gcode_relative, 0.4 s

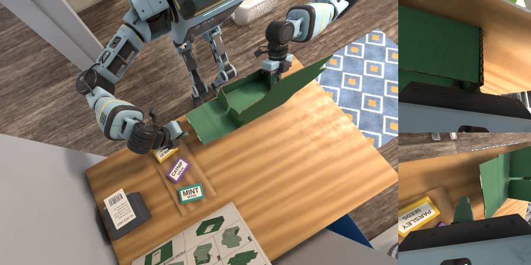R 503 -359 921, -1 51 -86, -1 86 51, 0. L 501 68 878, 56 -16 -81, -2 98 -21, 9. Base. Camera 704 -348 1581, -26 6 -96, 49 87 -8

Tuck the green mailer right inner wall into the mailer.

T1 G91 G1 X-1.3 Y48.3 Z-0.2 A0.0 B0.0 C0.0 S0.4
T2 G91 G1 X-0.7 Y1.6 Z-0.4 A-4.4 B0.2 C0.0 S0.0
